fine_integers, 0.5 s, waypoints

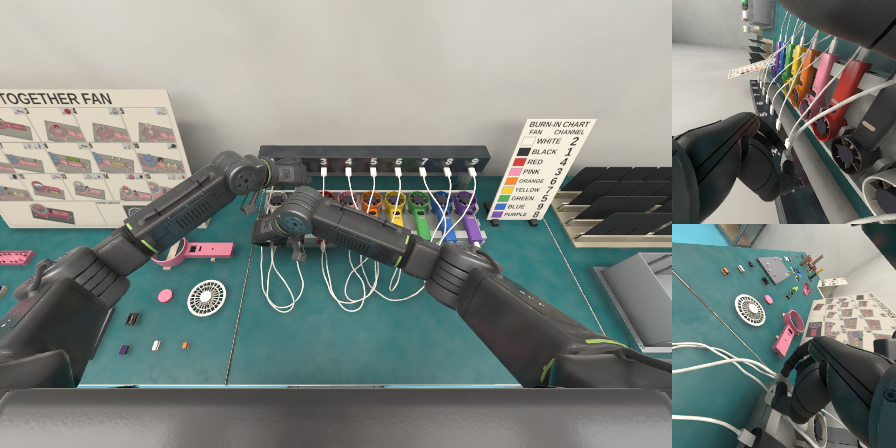R 454 156 120, 21 -1 -98, 4 100 -1, 2, tips 14 29 90, 16 49 92, 5 38 53, -9 36 47, -18 35 43. L 611 102 181, 68 2 -73, -3 100 0, 5, tips 15 -26 91, 15 -50 92, 6 -38 53, -8 -36 47, -18 -35 43. Base. Head 0 56. Camera 126 2 696, 56 0 -83, 0 -100 0
45379,15596,11973,640,29317,-143,181,1373,2897,9025,1641,4892,9184,519,3784,5285,-888,3587,4705,-1846,3524,4294,61128,10202,18077,-379,23954,177,542,1502,-2583,9068,1502,-4963,9221,573,-3806,5280,-846,-3594,4720,-1837,-3510,4315,0,0,0,0,9758

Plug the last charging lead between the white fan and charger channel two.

45984,17023,11867,11,29337,37,0,1473,3497,8725,1641,4193,8785,519,3784,5185,-901,3595,4683,-1799,3495,4339,64086,9926,18241,23,23857,-12,0,1603,-3778,8470,1801,-3766,8524,574,-3808,5273,-893,-3535,4779,-1810,-3510,4309,3,-9,0,3,9749
